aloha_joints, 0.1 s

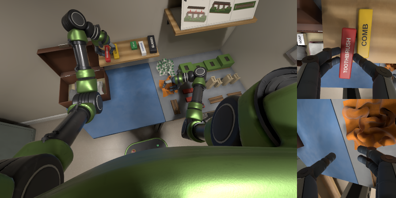R joints 29 5 90 71 -105 90, 489 -258 102, 13 48 -87, -22 -84 -50, 46, tips 0 -32 145, 12 31 147, -12 31 147. L joints -5 40 86 42 -108 107, 690 95 326, 20 0 -98, -6 -100 -1, 24, tips 0 21 145, 12 -20 146, -12 -20 146. Torso joints 696. Base. Camera 93 -15 879, 40 -10 -91, -24 -97 0
[-0.096, 0.700, 1.504, 0.725, -1.884, 1.874, 0.19, 0.000, 0.021, 0.145, 0.012, -0.020, 0.146, -0.012, -0.020, 0.146, 0.512, 0.086, 1.577, 1.231, -1.837, 1.567, 0.37, 0.000, -0.032, 0.145, 0.012, 0.031, 0.147, -0.012, 0.031, 0.147, 0.696, 0.000, 0.000, 0.000]

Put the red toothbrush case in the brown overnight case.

[-0.002, 0.635, 1.604, 0.761, -1.939, 1.840, 0.07, 0.000, 0.013, 0.143, 0.012, -0.014, 0.144, -0.012, -0.014, 0.145, 0.512, 0.086, 1.577, 1.230, -1.837, 1.567, 0.37, 0.000, -0.032, 0.145, 0.012, 0.031, 0.147, -0.012, 0.031, 0.147, 0.696, 0.000, 0.000, 0.000]
